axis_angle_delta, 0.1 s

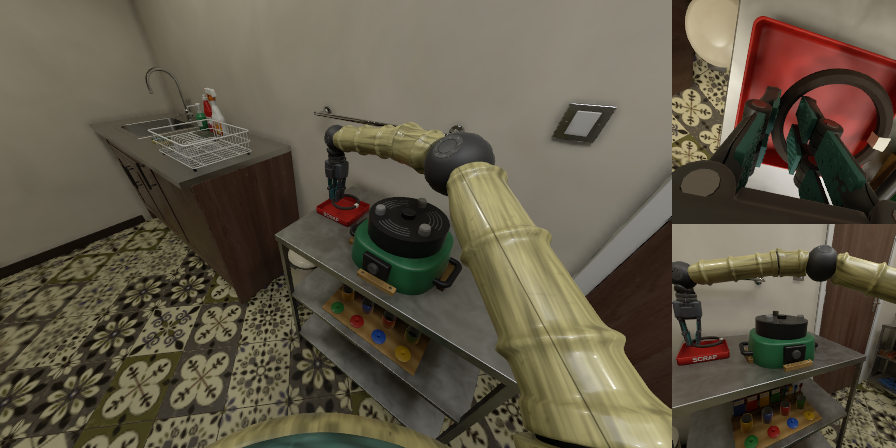R 950 124 67, 0 0 -100, -52 -86 0, 19. Camera 136 12 530, 79 11 -60, 14 -99 0

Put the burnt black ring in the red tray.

position: -0.3 0.2 -1.4; rotation: -0.77 0.63 -0.08 0.1; gripper: 0.0
